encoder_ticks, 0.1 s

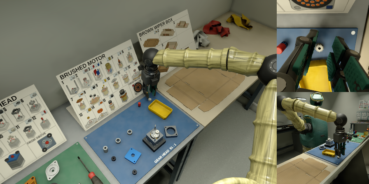R joints 134 34 43 95 -55 -71 39, 785 -220 52, 0 0 -100, 2 -100 0, 27. Torso joints 448. Camera 113 147 890, 61 -28 -74, -40 -92 1
3568,2436,2534,3128,1422,1237,2489,27,448

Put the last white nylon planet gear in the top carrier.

3568,2435,2533,3130,1419,1241,2492,27,448
